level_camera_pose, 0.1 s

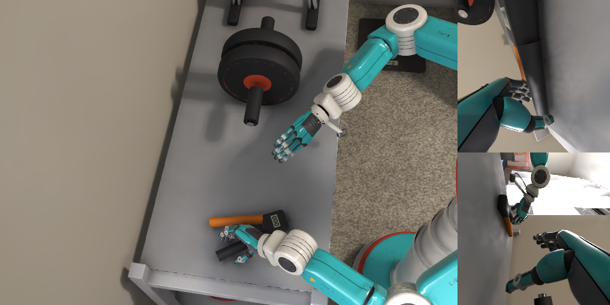R 26 903 495, -75 64 -16, -26 -50 -82, 63, tips 10 -8 81, 14 69 82, 3 70 83, -8 70 80, -19 69 68. L -85 955 303, -69 68 -25, 34 0 -94, 35, tips 10 -8 82, 14 -54 83, 3 -53 82, -8 -55 80, -19 -56 72. Camera 969, -9 87 48, 100 10 0
R506726374425564484474450418063t500500500i500500500m500500500r500500500l500500500 L479739326431568475534500406035t500500500i500500500m500500500r500500500l500500500

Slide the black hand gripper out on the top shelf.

R507726374 Li500499500
